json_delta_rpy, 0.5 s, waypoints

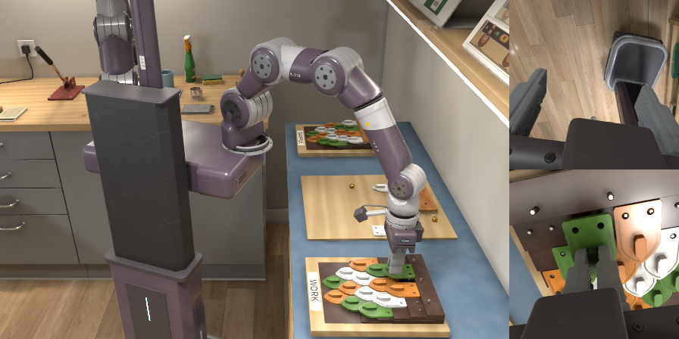R -65 -605 74, 1 1 -100, -93 -36 -1, 11. L 364 377 263, 0 0 -100, 0 -100 0, 94. Base. Camera -1066 -698 849, 81 35 -47, 39 -92 -3

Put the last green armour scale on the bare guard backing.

{"right": {"position": {"x": 0.4, "y": 0.1, "z": -8.6}, "rotation": {"roll": -0.4, "pitch": 0.2, "yaw": -0.5}, "grip": 0.00}, "left": {"position": {"x": 0.1, "y": -0.3, "z": 0.1}}, "base": {"forward": 0.1, "left": 0.0, "turn_left": 0.0}}
